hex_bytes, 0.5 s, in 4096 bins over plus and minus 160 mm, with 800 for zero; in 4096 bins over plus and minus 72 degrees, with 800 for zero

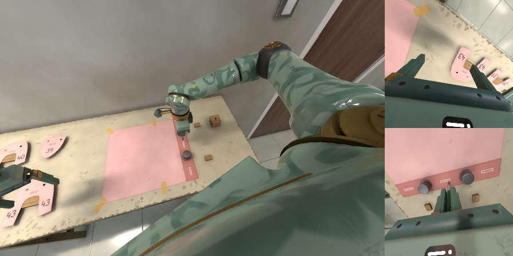R -46 506 337, -1 100 1, -24 -1 97, 10. L -505 460 79, 0 100 0, -84 0 -55, 110. Base. Head -33 54. Camera 599, 0 81 58, 100 0 0

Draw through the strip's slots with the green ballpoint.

7F37EA8AE800800800FFE800800800800800800000800800800800800
